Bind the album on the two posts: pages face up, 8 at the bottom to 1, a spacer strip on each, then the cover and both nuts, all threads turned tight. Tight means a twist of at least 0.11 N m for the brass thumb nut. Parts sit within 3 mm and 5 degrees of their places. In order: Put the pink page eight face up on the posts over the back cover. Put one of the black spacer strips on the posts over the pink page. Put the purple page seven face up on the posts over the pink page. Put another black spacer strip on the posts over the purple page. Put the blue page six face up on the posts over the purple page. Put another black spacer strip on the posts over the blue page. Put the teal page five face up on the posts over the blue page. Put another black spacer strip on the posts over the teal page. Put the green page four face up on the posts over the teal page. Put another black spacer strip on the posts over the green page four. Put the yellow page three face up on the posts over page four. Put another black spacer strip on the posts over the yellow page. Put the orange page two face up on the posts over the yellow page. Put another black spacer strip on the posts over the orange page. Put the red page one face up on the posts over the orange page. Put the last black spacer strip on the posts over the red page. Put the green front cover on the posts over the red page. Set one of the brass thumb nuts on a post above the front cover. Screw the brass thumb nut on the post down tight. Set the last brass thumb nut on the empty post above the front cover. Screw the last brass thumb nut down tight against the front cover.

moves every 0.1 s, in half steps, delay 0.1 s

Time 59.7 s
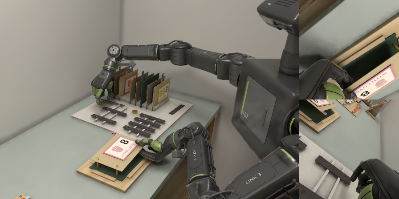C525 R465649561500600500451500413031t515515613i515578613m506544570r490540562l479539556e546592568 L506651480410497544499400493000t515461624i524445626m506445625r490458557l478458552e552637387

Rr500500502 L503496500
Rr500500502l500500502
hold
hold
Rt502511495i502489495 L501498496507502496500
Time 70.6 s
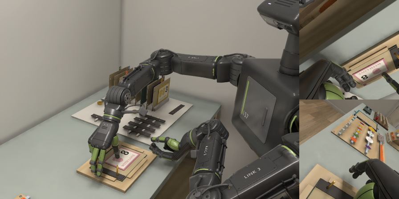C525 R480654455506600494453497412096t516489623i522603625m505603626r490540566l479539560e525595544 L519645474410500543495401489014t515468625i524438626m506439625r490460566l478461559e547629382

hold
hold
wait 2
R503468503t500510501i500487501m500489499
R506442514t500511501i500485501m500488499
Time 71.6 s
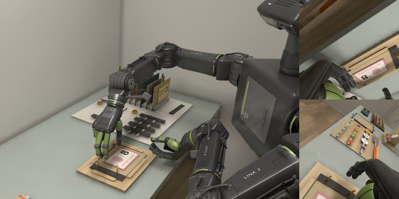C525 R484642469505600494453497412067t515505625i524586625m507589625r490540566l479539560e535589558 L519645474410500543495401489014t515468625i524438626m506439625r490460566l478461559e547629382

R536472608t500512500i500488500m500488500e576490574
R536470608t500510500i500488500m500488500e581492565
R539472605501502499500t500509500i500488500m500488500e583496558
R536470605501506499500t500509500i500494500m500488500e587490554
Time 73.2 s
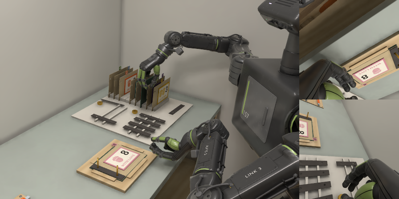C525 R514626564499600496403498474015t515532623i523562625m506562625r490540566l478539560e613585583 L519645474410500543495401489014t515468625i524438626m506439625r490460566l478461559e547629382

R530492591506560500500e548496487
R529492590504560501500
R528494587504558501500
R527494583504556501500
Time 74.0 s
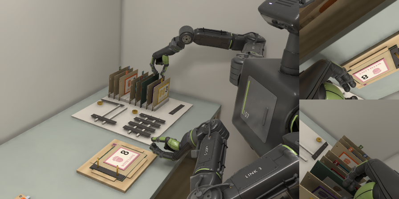C525 R525624598497600501413497549016t515531624i523562625m506562625r490540566l478539560e624581579 L519645474410500543495401490014t515468625i524438626m506439625r490460566l478461559e547629382

hold
hold
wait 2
R498498496
hold
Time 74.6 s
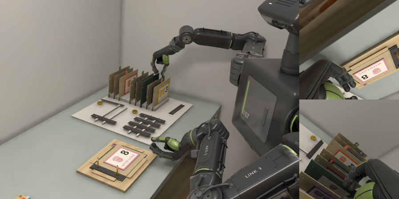C525 R525624598497600502413497549016t515531624i523562625m506562625r490540566l478539560e624581579 L519645474410500543495401490014t515468625i524438626m506439625r490460566l478461559e547629382

hold
R500498497
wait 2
Re501484499
Re501462496
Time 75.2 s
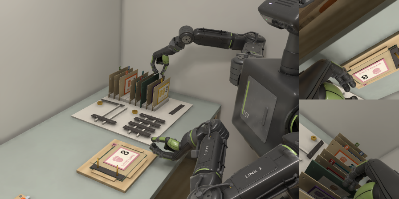C525 R525624598497600502413497549016t515531624i523562625m506562625r490540566l478539560e624580579 L519645474410500543495401490014t515468625i524438626m506439625r490460566l478461559e547629382

Re500452494
Re496450493
Re494448492
Re493450490
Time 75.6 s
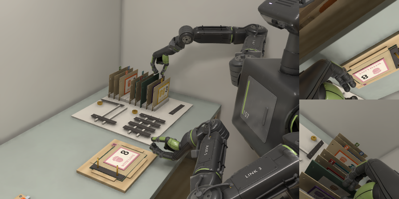C525 R525624598497600502413497549016t515531624i523562625m506562625r490540566l478539560e623569577 L519645474410500543495401490014t515468625i524438626m506439625r490460566l478461559e547629382

Re491448489
Re487448488
Re483446486
R500498497e483452486
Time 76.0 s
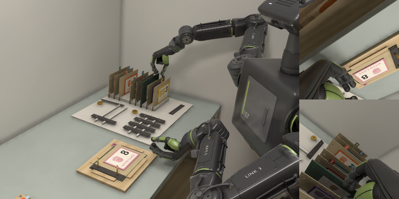C525 R525624598497600502413497549016t515531624i523562625m506562625r490540566l478539560e621557575 L519645474410500543495401490014t515468625i524438626m506439625r490460566l478461559e547629382

Re488472492
hold
hold
R501508499505502510500t500501500
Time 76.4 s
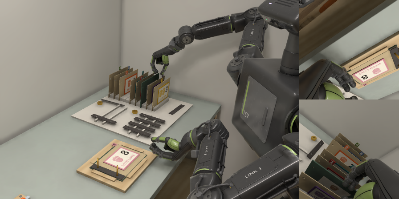C525 R525624598497600502413496549016t515531624i523562625m506562625r490540566l478539560e619553573 L519645474410500543495401490014t515468625i524438626m506439625r490460566l478461559e547629382

R504518496511502518500t500506498i500498499m500498499r500500499l501500499
R504526493512500522500t500503500i500496500m500496500r500500501l501500500
R503532491512500522500t500504499i500499500m500498499r500500499
R500532492t501508497i499497499m500496498r500500498l500500498
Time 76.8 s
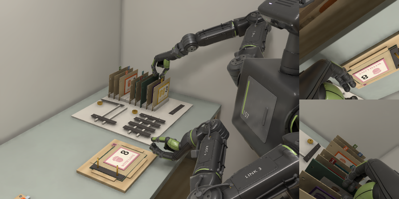C525 R525630597482598510415480549009t515535624i524560625m506560625r490540566l479539559e625559574 L519645474410500543495401489014t515468625i524438626m506439625r490460566l478461559e547629382

R498526496503498506500t500499500i500501500m500499500r500501500l499500500
R500516497t500502500i500498500m500498500r500500499l500500499
R500506497t499497502i501499501m500498501r500500502l500500501
R500500497t499500502i500497501m500497501r500500501
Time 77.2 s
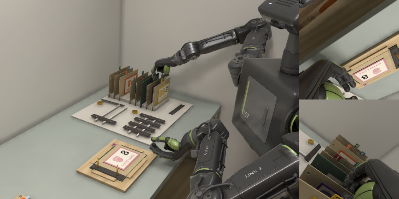C525 R524634597480597511415477548005t515538623i523558625m506557624r490540565l478539559e626564575 L519645474410500543495401490014t515468625i524438626m506439625r490460566l478461559e547629382

Rt500501501i500497500m500497501
Rt500503500i500495500m500496500
Rt500505500i500495500m500495500
Ri500495500
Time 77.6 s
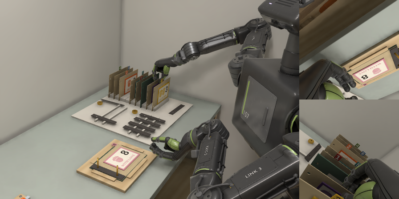C525 R524634597480597511415477548000t515539624i524554626m507553625r490540566l478539559e625564575 L519645474410500543495401490014t515468625i524438626m506439625r490460566l478461559e547629382

Rt500504499i500499499m500499499
R501498499t501510496i499497498m499496497r500500498l501500498
Rt502516493i498494497m499493496r500500497
Ri498493497m499492496r500500497l501501497
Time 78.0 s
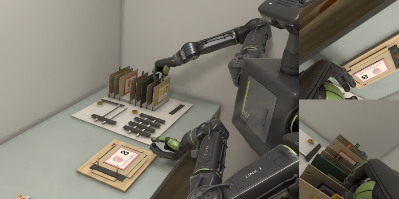C525 R524634597480597511415477548000t515541624i524553625m506553625r490540564l479539558e626564575 L519645474410500543495401490014t515468625i524438626m506439625r490460566l478461559e547629382

Rt502515494i498492497m499491496r500500497
Rr500500497l501500498
Rr500500497l500500498
R501498499r500500497l500500498
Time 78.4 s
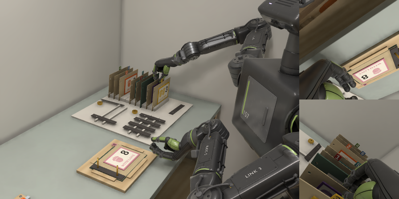C525 R524634597480597511415477548000t515541624i523553625m506553625r490540561l479540555e626564575 L519645474410500543495401489014t515468625i524438626m506439625r490460566l478461559e547629382

R501496499
R501476499r500501497l500501498
R497454494
R482444467
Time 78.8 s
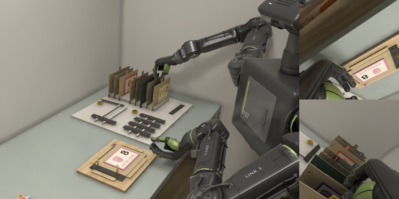C525 R524629597480597511415477548000t515541624i523553625m506552625r490541558l479541553e626560574 L519645474410500543495401490014t515468625i524438626m506439625r490460566l478461559e547629382

R465444435t501515494r499501499l500501498
R450452413
R443462400
R441466396501500499500r500501499
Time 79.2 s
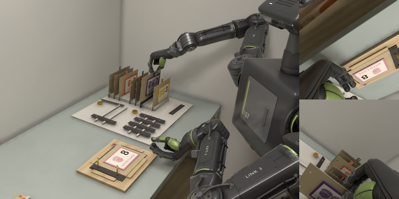C525 R515619580480597511415477548000t515541624i523553625m506552625r490542557l478542551e619560577 L519645474410500543495401489014t515468625i524438626m506439625r490460566l478461559e547629382

R441466396 L500498500t500502500i500499500m500498500
R441466396499500499500 L502500507498508511500
R446466400493500499500 L503500517494516524500
R468478423474500495500 L504500528490524534500i500499500
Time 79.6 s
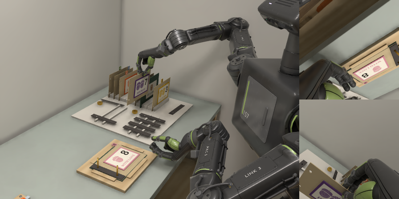C525 R502612558481598509415479549000t515541624i523553625m506552625r490542556l478542551e597569583 L520645476413493548503400492017t514469625i524437626m506437625r490460566l478461559e547628382

R493492452454500490500 L505498535487530543500
R509500476444498486500 L507498539486532547500
R519504485440498485500 L508498541485532549500
R521508489442500486500e532500497 L504498539485532549500
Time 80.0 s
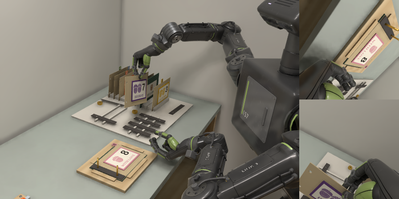C525 R503613549491595471414507551000t515541624i523553625m506552625r490542556l478542551e598570583 L521644485432473568535406498018t514469625i524437626m506437626r490460566l478461559e544625384

R517510488442500486500 L503498538486532547500
R515510487439498487500 L503496538486534547500e495492506
R517510488439498487500 L501496540486534547500e501504501
R518510487443500488500 L501496542486532547500e504510504
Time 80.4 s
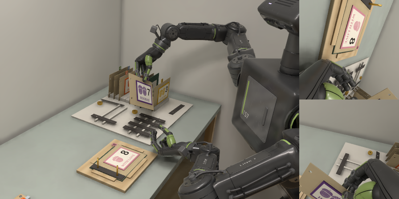C525 R506615546500574433416536540000t515541624i523553625m506552625r490542556l478542551e603572583 L522644495463462585565424494018t514469625i524437626m506437626r490460566l478461559e543623385

R518510484446500488500 L500492547486530544500e500504514
R515510487454498490500 L497484550491520530500
R511506491466498493500 L496478548496508513500
R507502493481500494500 L498484531
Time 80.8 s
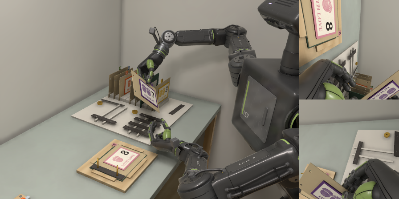C525 R509616543505547412419553524000t515541624i523553625m506552625r490542556l478542551e604575584 L523641506486462591579441487018t514469625i524437626m506437626r490460566l478461559e542623391

R504500496494500497500 L499492510
hold
hold
hold
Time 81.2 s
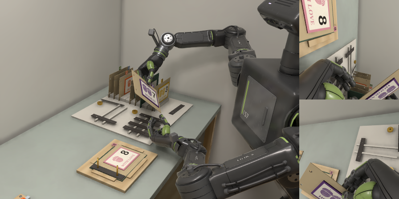C525 R510616542506545411420555522000t515541624i523553625m506552625r490542556l478542551e603575584 L522640508486462591579440488018t514469625i524437626m506437626r490460566l478461559e542622392

hold
hold
R504498498 L501500499
hold
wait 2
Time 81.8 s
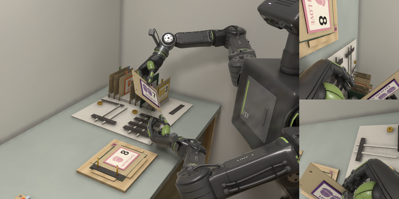C525 R510617542506545411420555522000t515541624i523553625m506552625r490542556l478542551e604575584 L522641508486462591579440488018t514469625i524437626m506437626r490460566l478461559e542623392

L508492518503502494500e505512515
L511484541504502490500e512524531
L509478555504502490500e517530540
L500476555e518530545
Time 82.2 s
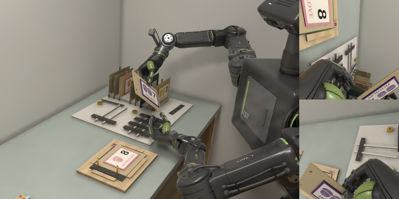C525 R510616542506545411420555522000t515541624i523553625m506552625r490542556l478542551e604575584 L524638514485461591576437486018t514469625i524437626m506437626r490460566l478461559e544627397

L497480544500500497500e517526538
L497484530t501494500i500506500m500505500e517522529
L498490514e513516515
L500494506t500494500i500506500m500506500e510512510
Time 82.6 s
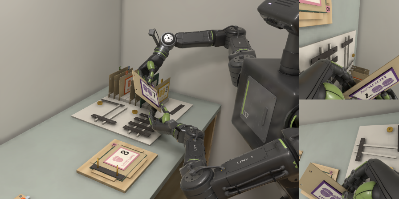C525 R510617542506545411420555522000t515541624i523553625m506552625r490542556l478542551e604575584 L523635523484461591575436485012t515467625i524439626m506439626r490460566l478461559e548632403

Lt500494500i500507500m500506500e506508505
Lt500495500i500506500m500506500
Lt500494499i500506499m500506499
Rt500515494i499493497m500491495r500501500 Li499503498m500502498
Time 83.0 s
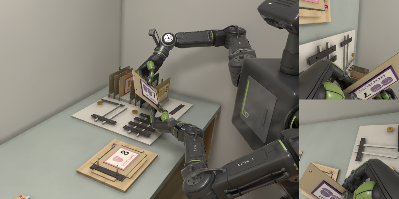C525 R510617542506545411420555522000t515541624i523553625m506552625r490542556l478542551e604575584 L523635523484461591575436485001t515462625i524446626m506446626r490460566l478461559e548633403

Lt501490496i498504498m499503498r500500498l501500498
Lt502485494i498506497m499505497r500500497
Ll501499497
Li498508497m500507497r500500497
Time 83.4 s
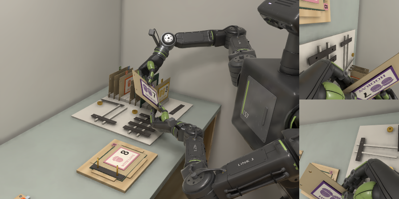C525 R510617542506545411420555522000t515541624i524553625m507552625r490543556l478542551e604575584 L523634523484461591575436485000t515460624i524446626m506446625r490460564l479461558e548633403

Rt500512496i499495499m499494497 Lt501488496r500500497l501500498
R500496500t500504499i499498500m499498499 Lt501489497i498507498m500506498l500500498
R501494501t500499500i500501500m500501500 Lt501490497i499506498m499505498r500500497l500500498
R500494503t500497500i500503500m500503500 Lt501490497m499504498l500500498
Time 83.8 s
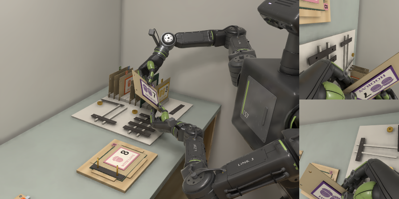C525 R510616542506545411420555522000t515539624i524553626m507552625r490543556l478542551e604575584 L523634523484461591575436485000t515461625i524446626m507446626r490460560l479460555e548633403

R500492508t500496500i501506500m501505500 L501500493t501491497i499505498r500499497l500499498
R498484526t500488500i500513500m500514500r500498503l500499504 L502504474501494493500l500499498e514518485
R493476543503496503500t500495500i500505500m499507500r500499503l500499503 L500508456505488483500e529538472
R473486535509480511500t500486500i499513500m499515500r500498506l501498506 L497506448507478469500r500499499l500499499e543552477
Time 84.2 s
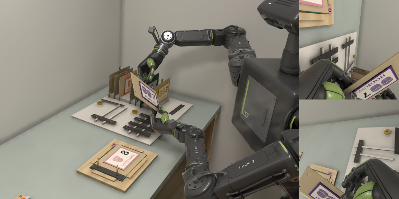C525 R509614548506545411419554522018t515530624i524563625m507563625r490542558l478541553e603576584 L522636519478461589572431488000t515461625i524446626m506446626r490459557l478459552e551637399

R452504516518466522500t500479500i500521500m499521500l500500503 L491502448510472457500e542546490
R442516498521458528500l500500503 L486500448511468453500t501492497m500503498r500498499
R440520488522456529500r500500502l500500502 L484500447513466451500e514514505
R441522484524456530500r500500502 L486498448513466451500e507508510
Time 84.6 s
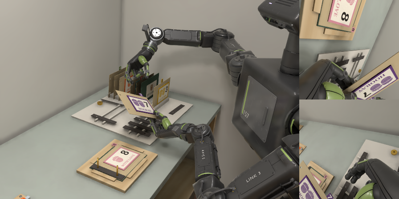C525 R498617550521560423407536503058t515511625i524583625m506583625r490541563l478540557e587582585 L518637507446468578546411495000t515461624i524446626m506446625r490457556l478458552e558644397

R441522484524456530500r500500502 L486496448513466451500e498498511
R443522482524456530500r500500502l500500501 L487494450511466453500e476476511
R444522483524456530500 L484494450511466453500e462460506
R444522483522456529500 L481504447511468456500e464460494
